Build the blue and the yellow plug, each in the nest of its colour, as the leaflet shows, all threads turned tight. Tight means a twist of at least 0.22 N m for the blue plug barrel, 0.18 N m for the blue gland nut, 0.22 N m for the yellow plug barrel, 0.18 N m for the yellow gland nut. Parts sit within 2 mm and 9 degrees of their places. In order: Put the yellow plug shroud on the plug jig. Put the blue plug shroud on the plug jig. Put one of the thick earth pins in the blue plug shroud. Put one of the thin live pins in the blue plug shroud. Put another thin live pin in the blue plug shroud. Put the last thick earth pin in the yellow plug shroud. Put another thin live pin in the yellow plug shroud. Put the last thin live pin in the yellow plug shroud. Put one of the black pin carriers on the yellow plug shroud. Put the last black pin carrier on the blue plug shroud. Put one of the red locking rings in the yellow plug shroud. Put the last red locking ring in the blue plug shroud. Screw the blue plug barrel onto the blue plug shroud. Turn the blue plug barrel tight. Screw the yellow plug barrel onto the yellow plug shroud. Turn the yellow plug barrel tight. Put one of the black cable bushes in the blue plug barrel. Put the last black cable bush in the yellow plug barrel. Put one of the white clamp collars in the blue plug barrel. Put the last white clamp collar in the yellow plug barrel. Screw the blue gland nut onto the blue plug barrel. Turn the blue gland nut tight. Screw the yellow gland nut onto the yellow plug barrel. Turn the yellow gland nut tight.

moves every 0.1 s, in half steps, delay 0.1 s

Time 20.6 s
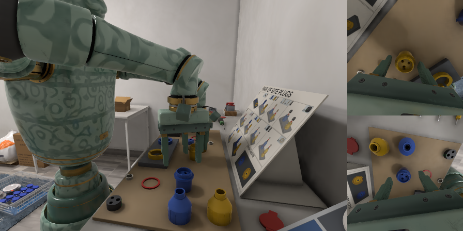C513 R507553348500600501402500480070e450485304 L521568395500600500409500459056e498499463

L498498499500500500490
L496496500500498500490
L484482500500488500490
L467464497500472500500
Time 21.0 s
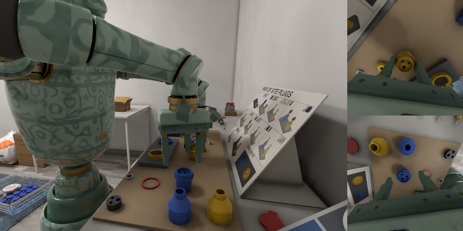C513 R508553347499600501402500480070e450485304 L520567395500600500410500457051e498499463

L437440494500446500500
L408424491500424500500
L392436492499410502500
L389462492501406503500
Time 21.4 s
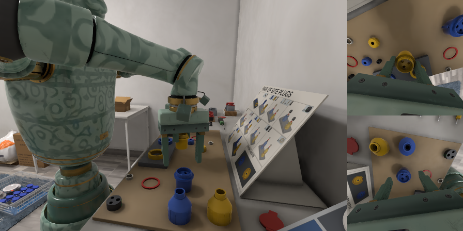C513 R508553348499600501402500480070e450485304 L505554393501600499437500422051e499487465

L404496494501420503500
L427522495501440503500
R500498500 L458534497499464502500
L482530499500484500500
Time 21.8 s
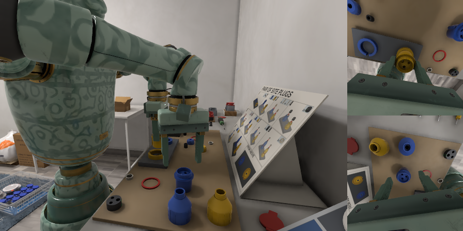C513 R507553347499600501402500480070e450485304 L487555392500600500486500401051e497477461

L494518499500496500500
hold
hold
L499498502
L499500502
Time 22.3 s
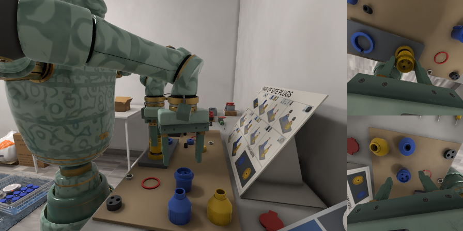C513 R508553347500600501402500480070e450485304 L486558392500600500489500401051e497478460

L499504502
L499510502500498500500
L499512502
L499514502
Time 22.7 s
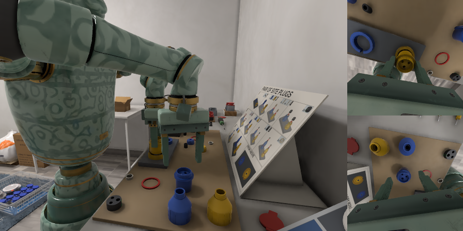C513 R508553347500600501402500480070e450485304 L486560392500600500490500400051e497479460

L499514502
L500514500
L500512500
L500508500
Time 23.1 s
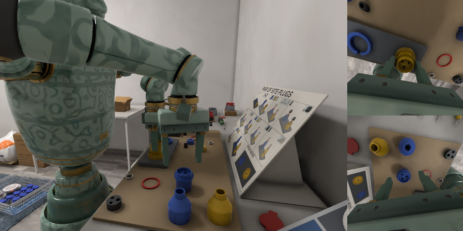C513 R508553347500600501402500480070e450485304 L486563392500600500490500400051e497481460

hold
L499500502
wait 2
L499500502500500500513
hold
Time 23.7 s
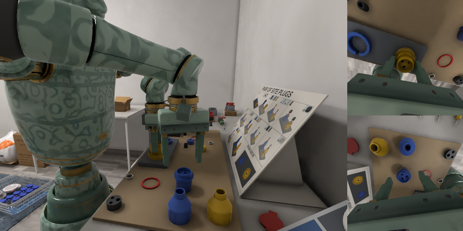C513 R508553347500600501402500480070e450485304 L486564392500600500490500400051e497482460

hold
hold
R501504507 L498486499
R502516517498504499500 L498464499
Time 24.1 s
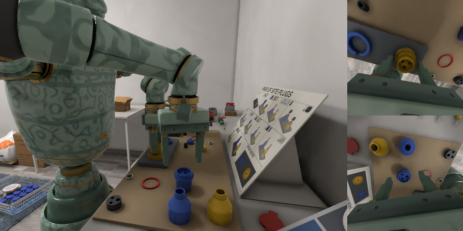C513 R508553347500600501402500480070e450485304 L486564393500600500490500400064e497482460

R504526525 L501446510
R505528528500504500500 L507440529500500500497
R503522523501504498500 L515454559500502500490
R500510512 L523478593500504500500
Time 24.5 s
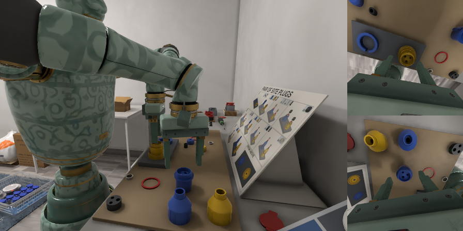C513 R508558352499600501402500483070e453487307 L487554395500600500490500400063e497475464

L530494618502504501492
L533500627502504501500
L533502629502504501492
L533502629500504500500
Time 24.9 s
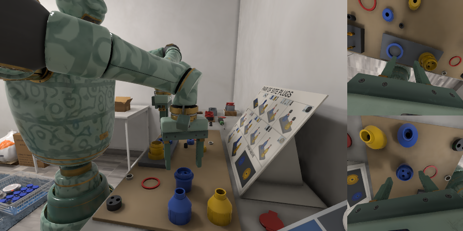C513 R509559354500600501401500484070e454488308 L493551418500600500487500401046e499472487

L534500630500504500492
L533500632502504501500
L532502631503504499493
L532502626503504499500
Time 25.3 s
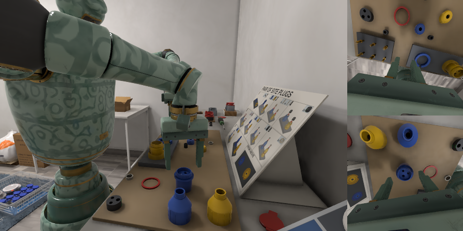C513 R509559354500600501401501484070e454488308 L501551446500600499484499401030e493474516

L528504608502504501497
L518508577
L511510545503502499500
hold
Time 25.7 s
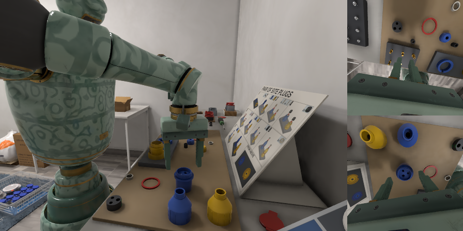C513 R509559354500600501401501484070e454488308 L506552468500600499482499402020e481478535

L500500504
hold
hold
hold
R500526500
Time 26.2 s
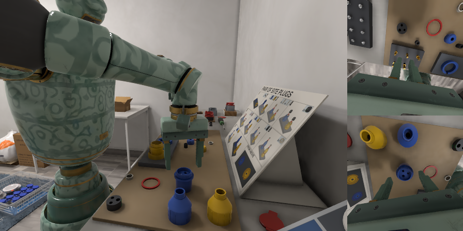C513 R509559354500600501401501484070e454487308 L507553471500600500481500402020e480479536

R502548501
R500542500
R500520500
hold
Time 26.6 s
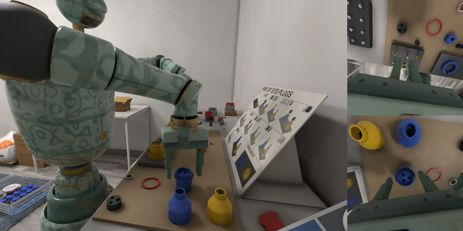C513 R509566354500600501401500484070e455492308 L507553471500600500481500402020e480479536

R498500499498500499460
R498500499498500499460 L500500500
R500498500500500500460
R500498500500500500490
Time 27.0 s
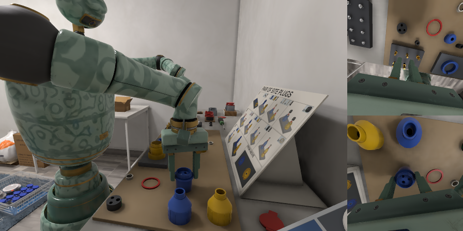C513 R509567353501600500401501484051e455492309 L507553471500600500481500402020e480479536

R498496503500498500490
R495488518500486500490
R491474536500472500500
R485454567500450500500
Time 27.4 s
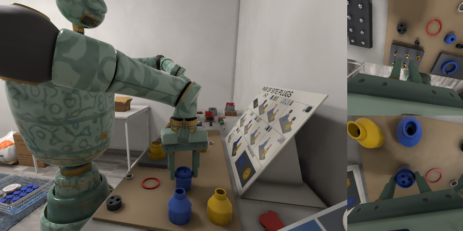C513 R509566355500600500402501480051e455492309 L507553470500600500481500402020e480479536

R479438594500428500500
R474430610499416502500
R471430615499412502500
R472436618500410500500
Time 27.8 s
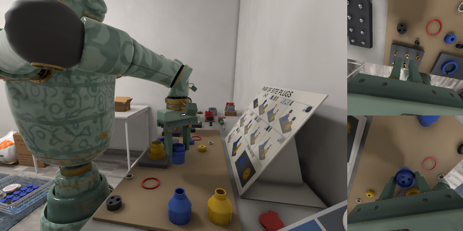C513 R505554373501600500423501436051e461486316 L507553471500600500481500402020e480479536

R472448618502410501500
R473470616501412503500
R473494616500410500500e541524586
R474520614500412500500
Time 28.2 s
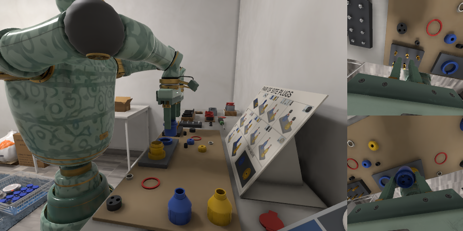C513 R498543399500600500481500402051e471482332 L507553470500600500481500402020e480479536

R474540610500416500500
R480552588501434498500
R485556563503452499500
R492544530503476499500
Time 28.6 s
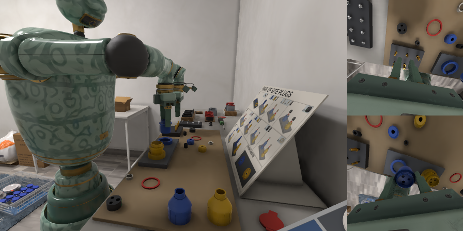C513 R493551421500600499540500408051e477492351 L507553471500600500481500402020e480479536

R498528508501492498500
R500514500
hold
hold
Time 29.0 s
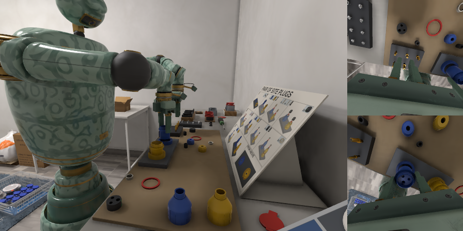C513 R492558426500600500551500414051e477498354 L507553470500600500481500402020e480479536

hold
hold
R501504498
R501508498
R501512498502502501500
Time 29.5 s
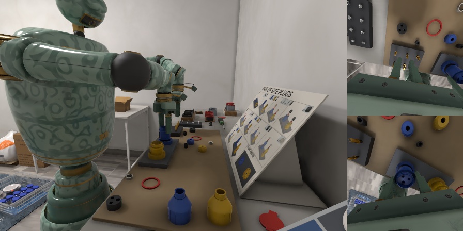C513 R492558425500600500550500414051e477499354 L507553471500600500481500402020e480479536

R500514500
R500514500500500500500
R498514499
R498512499
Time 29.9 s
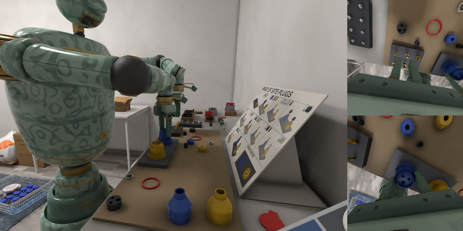C513 R493562425500600501550501413051e477501354 L507553471500600500481500402020e480479536

R498508499e498514499
R500504500
hold
hold
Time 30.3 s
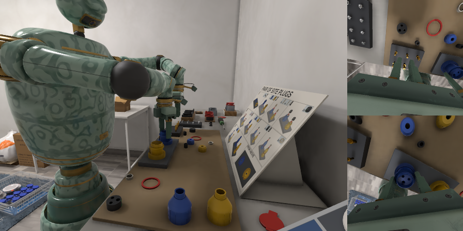C513 R493563425500600501550501413051e477503354 L507553471500600500481500402020e480479536

hold
R500500500500500500513
hold
hold
hold
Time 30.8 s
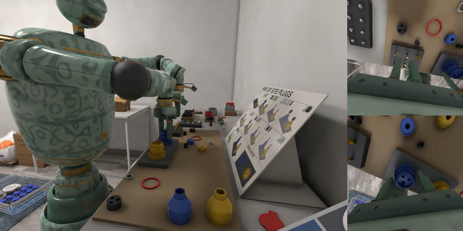C513 R493563425500600501550501413064e477503354 L507553471500600500481500402020e480479536

R498490499
R498474499
R496450491500506500500
R492422477500516500500
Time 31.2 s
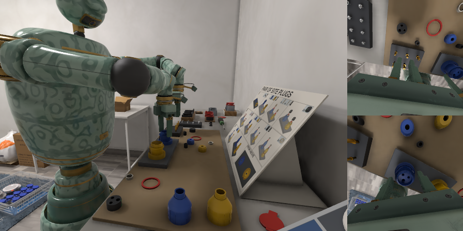C513 R492560425500600501550501413064e477501354 L507553471500600500481500402020e480479536

R484418452500530500497 L496504486
R476434422500548500500 L491514463
R471460401499560502497e470450407 L488522447
R469482393499566502500e460468401 L490524444
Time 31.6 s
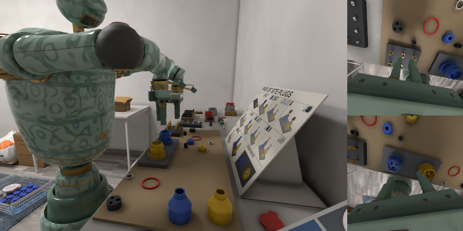C513 R489544412501600501524501403060e476487343 L506555466500600500481500402020e483479533

R467496392499568502500e451476401 L491518458
R466500391499570502500e440480399 L495508481
R466500391499570502496
R465500388499570502500
